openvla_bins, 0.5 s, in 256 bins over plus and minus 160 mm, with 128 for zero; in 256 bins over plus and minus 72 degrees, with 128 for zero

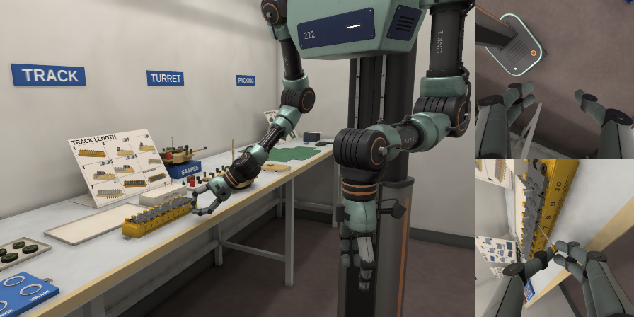R -149 172 1164, -78 62 10, 62 75 20, 0, tips 0 -8 145, 12 9 146, -12 5 145. L 227 211 639, 6 97 22, -6 22 -97, 62, tips 0 40 146, 12 -39 147, -12 -39 147. Base. Camera 441, -3 -98 -20

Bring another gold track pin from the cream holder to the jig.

124 128 131 128 128 129 0 128 128 128 128 128 128 128 128 128 128 128 128 128 128 128 124 128 128 128 128 128 128 128 128 128 128 128 128
